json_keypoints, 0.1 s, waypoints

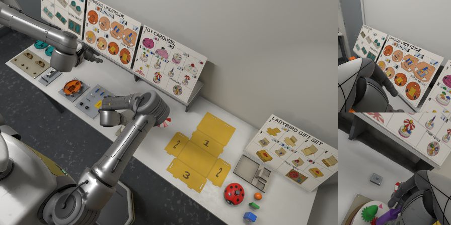R 523 -1 928, -2 0 -100, 98 -20 -2, 25, tips 15 30 134, 26 71 136, 7 71 135, -11 43 71. L 602 202 1263, 55 -27 -79, -44 -90 0, 15, tips 15 -29 134, 16 -73 135, 7 -47 80, -11 -43 71. Base. Camera 201 -449 2015, 41 24 -88, 57 -82 4
{"right": {"points": [525.4, -0.8, 1047.7, 501.6, 3.7, 928.1, 545.3, -5.2, 927.4], "thumb": [15.2, 30.1, 134.5], "index": [25.6, 71.1, 135.7], "middle": [6.8, 70.7, 135.4], "ring": [-10.9, 43.3, 71.3]}, "left": {"points": [535.9, 234.1, 1357.3, 594.6, 186.3, 1262.6, 609.8, 217.6, 1262.6], "thumb": [15.0, -28.8, 134.1], "index": [16.1, -73.1, 135.4], "middle": [6.7, -46.5, 79.5], "ring": [-10.7, -43.2, 70.9]}, "base": [0.0, 0.0, 0.000]}

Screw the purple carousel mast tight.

{"right": {"points": [525.3, -2.5, 1048.4, 503.4, -12.5, 928.7, 543.1, 9.1, 928.1], "thumb": [15.0, 30.0, 134.5], "index": [25.8, 70.8, 136.1], "middle": [6.3, 71.1, 135.4], "ring": [-11.1, 43.4, 70.8]}, "left": {"points": [535.8, 234.0, 1357.1, 594.8, 186.1, 1262.6, 609.9, 217.3, 1262.6], "thumb": [15.3, -28.8, 134.1], "index": [15.9, -72.6, 135.3], "middle": [6.5, -46.8, 79.9], "ring": [-10.7, -43.3, 70.6]}, "base": [-0.1, 0.7, 0.000]}
